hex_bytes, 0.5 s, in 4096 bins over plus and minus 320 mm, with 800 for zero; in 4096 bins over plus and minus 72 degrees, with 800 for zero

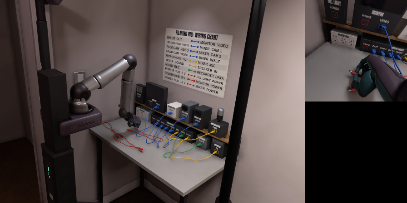R -109 832 1728, -17 90 39, 83 -8 55, 0, tips 18 37 106, 19 55 108, 6 45 63, -10 41 57, -20 38 54. Base. Camera 858, 2 34 94, 100 -5 0

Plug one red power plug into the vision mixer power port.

79B7D87965A3719BE3FFD800800800800800800800800800800800800800800800800800800
